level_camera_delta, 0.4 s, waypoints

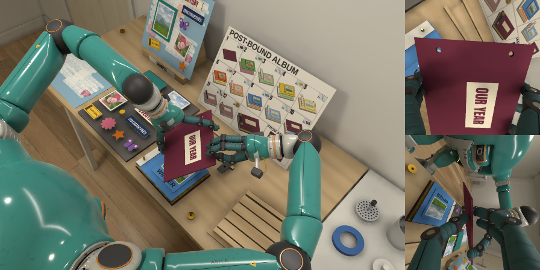R 33 748 528, -94 31 11, -32 -95 -6, 13, tips 0 -16 145, 12 15 146, -12 14 146. L -34 793 606, 50 87 2, 86 -50 5, 126, tips 0 88 137, 12 -86 139, -12 -86 138. Base. Camera 963, 0 79 62, 100 -1 0

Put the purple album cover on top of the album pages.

R525490500497503494511t500492500i500508500m500509500 L494508500497493506500t500474510i500520508m500522509 B500500500
